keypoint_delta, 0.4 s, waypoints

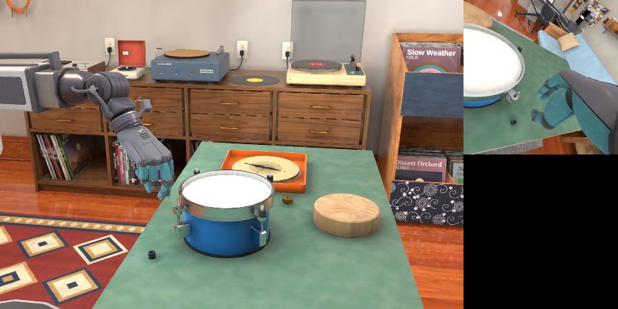R -156 424 935, 0 100 1, 78 0 -62, 26, tips 15 28 122, 23 68 123, 6 68 123, -9 31 78, -19 32 71. Base. Camera 592, 0 35 94, 100 0 0

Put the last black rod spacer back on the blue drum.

R481632502512501506485501493t500500500m500500500r500500500l500500500 B500500500
